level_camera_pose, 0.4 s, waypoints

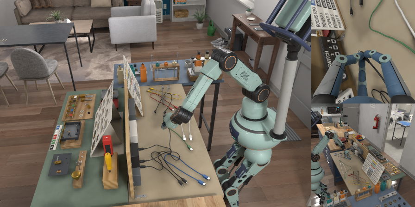R 39 1002 1233, -35 72 60, 37 69 -62, 5, tips 0 -6 144, 11 4 146, -13 4 147. Base. Camera 1965, -1 57 82, 100 2 0
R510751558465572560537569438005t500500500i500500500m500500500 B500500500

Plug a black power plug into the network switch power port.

R500751554441572537562569463000t500504498i488495493m514496493
